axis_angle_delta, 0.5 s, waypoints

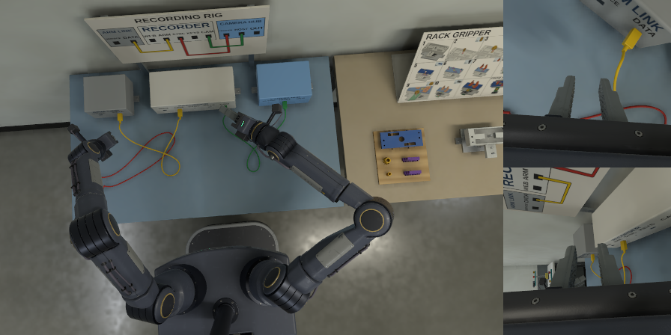R 613 -71 249, 64 68 -36, -3 -44 -90, 25. L 585 359 95, 37 4 -93, 46 -88 15, 29. Base. Camera 302 -122 1378, 11 -1 -99, -10 -100 0

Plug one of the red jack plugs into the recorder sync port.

right position: 0.0 0.0 0.0; rotation: -0.76 -0.62 0.18 0.1
left position: -6.0 4.0 -0.8; rotation: 0.06 0.33 0.94 44.9; gripper: 2.5
base: 0.0 0.0 0.0
